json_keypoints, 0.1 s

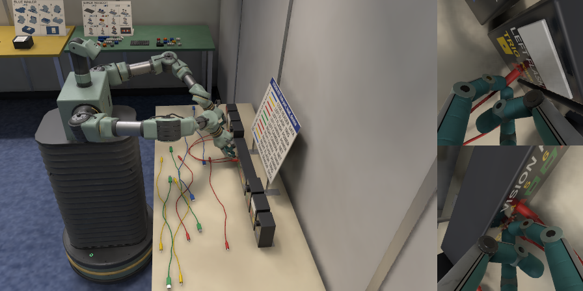R 687 -142 59, 55 -1 -84, -84 0 -55, 11, tips 0 28 101, 6 3 144, -6 1 143. L 673 79 56, 53 0 -85, 85 1 53, 20, tips 0 -28 101, 8 -10 145, -9 -10 146. Base. Camera 402 -1465 1127, 12 79 -60, 99 -13 4
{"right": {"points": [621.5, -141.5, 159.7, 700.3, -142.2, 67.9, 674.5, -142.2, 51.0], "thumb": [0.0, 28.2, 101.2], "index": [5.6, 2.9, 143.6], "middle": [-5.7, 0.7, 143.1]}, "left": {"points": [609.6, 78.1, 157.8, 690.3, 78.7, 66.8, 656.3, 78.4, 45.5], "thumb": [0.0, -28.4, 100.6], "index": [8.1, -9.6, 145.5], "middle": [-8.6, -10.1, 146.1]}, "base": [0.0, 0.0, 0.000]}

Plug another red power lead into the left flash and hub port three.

{"right": {"points": [622.7, -141.3, 158.9, 696.9, -142.1, 64.0, 679.8, -142.1, 52.9], "thumb": [0.0, 28.1, 101.1], "index": [-3.0, 0.7, 139.4], "middle": [2.6, 0.2, 139.0]}, "left": {"points": [623.7, 79.4, 159.2, 700.4, 80.0, 65.8, 677.7, 79.8, 51.1], "thumb": [0.0, -28.3, 100.6], "index": [-2.1, 0.7, 138.6], "middle": [2.6, -0.6, 138.8]}, "base": [0.2, 0.0, 0.000]}
